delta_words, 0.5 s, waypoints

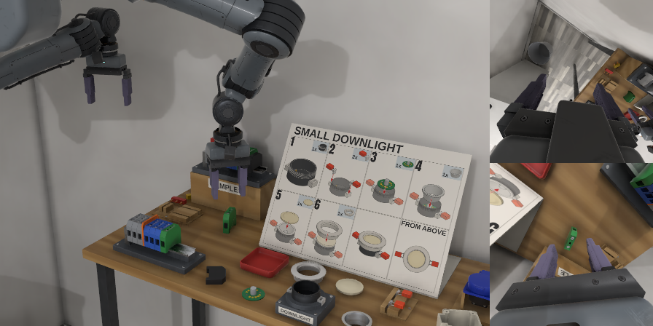R -40 599 1368, 0 100 0, -97 0 -26, 57. L -367 439 1623, 0 100 0, 98 0 -20, 94. Base. Camera 707, 0 36 93, 100 0 0

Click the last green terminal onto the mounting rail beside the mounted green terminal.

R right 8 down 25 away 10 ccw 50 open 13 L right 0 B500500500
